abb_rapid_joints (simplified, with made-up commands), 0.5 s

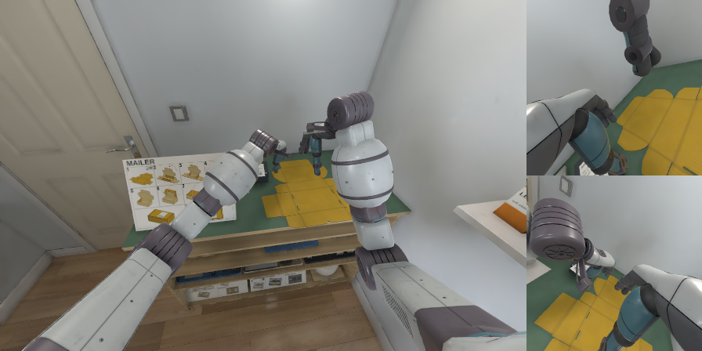R joints 50 22 -2 118 24 -114 13, 673 -291 1159, 0 0 -100, 100 0 0, 119, tips 21 -14 152, 30 130 154, 6 130 155. L joints 68 2 -50 78 23 -64 23, 840 -218 1042, 22 -12 -97, -84 48 -25, 70, tips 22 -13 153, 30 -103 155, 6 -103 155. Torso joints 539. Base. Camera 151 -15 1529, 77 -14 -62, -18 -98 0
T_ROB_R: MoveAbsJ [49.8,22.1,-1.9,117.5,24.2,-114.0,12.8], v10, fine, tool0;
T_ROB_R: g_MoveTo 119.0;
T_ROB_R: Set_thumb [21.3,-13.5,151.9];
T_ROB_R: Set_index [30.0,129.5,153.6];
T_ROB_R: Set_middle [5.7,130.2,154.5];
T_ROB_L: MoveAbsJ [67.6,1.9,-49.6,77.6,23.0,-64.2,23.2], v10, fine, tool0;
T_ROB_L: g_MoveTo 70.2;
T_ROB_L: Set_thumb [21.6,-12.8,153.4];
T_ROB_L: Set_index [29.7,-103.5,155.0];
T_ROB_L: Set_middle [6.0,-103.3,154.5];
Set_torso [539.0];
Set_base [0.0,0.0,0.0];

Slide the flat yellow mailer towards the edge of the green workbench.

T_ROB_R: MoveAbsJ [46.3,27.5,-0.8,111.8,24.9,-102.2,12.9], v200, fine, tool0;
T_ROB_R: g_MoveTo 99.8;
T_ROB_R: Set_thumb [21.5,-0.8,153.6];
T_ROB_R: Set_index [29.9,116.4,154.5];
T_ROB_R: Set_middle [5.8,117.3,154.5];
T_ROB_L: MoveAbsJ [64.6,1.1,-50.8,72.7,21.0,-57.7,22.7], v150, fine, tool0;
T_ROB_L: g_MoveTo 89.3;
T_ROB_L: Set_thumb [21.5,-3.2,153.4];
T_ROB_L: Set_index [29.7,-113.1,155.0];
T_ROB_L: Set_middle [6.0,-113.0,154.5];
Set_base [0.0,0.1,0.0];
